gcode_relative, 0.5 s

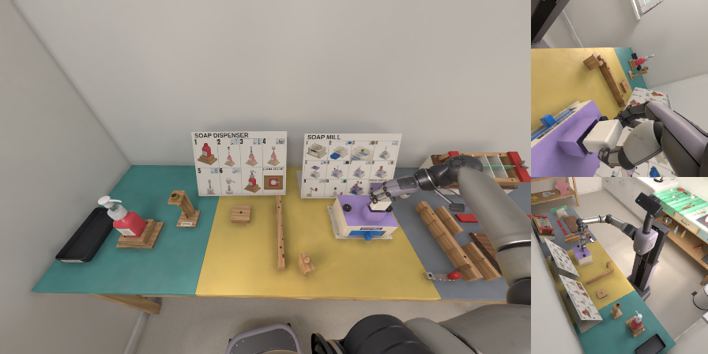R 399 -474 207, 25 -5 -97, 21 98 0, 42, tips 13 12 104, 20 66 105, 6 66 105, -8 36 47. Base. Head -12 46. Camera 129 -19 683, 68 -14 -72, -20 -98 0

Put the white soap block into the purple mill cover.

G91 G1 X0.9 Y-0.4 Z-6.2 A-0.1 B-0.5 C-0.5 S27.4
M100 (thumb) 1.7 0.1 1.0
